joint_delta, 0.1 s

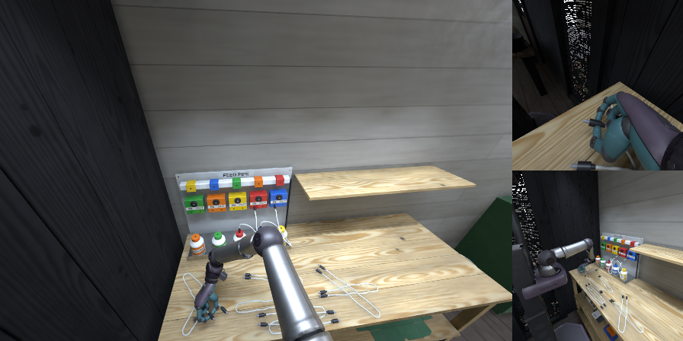R joints -9 85 34 64 -2 68 -88, 398 287 41, -42 -27 -87, -53 85 0, 1, tips 16 34 106, 21 56 108, 6 43 64, -10 41 57, -22 41 52. Torso joints 835. Base. Camera 34 143 929, 87 -12 -47, -13 -99 0

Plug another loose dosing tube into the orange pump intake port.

R500500500499500501500499t502510495i500489494m500501499r500500500l500501499
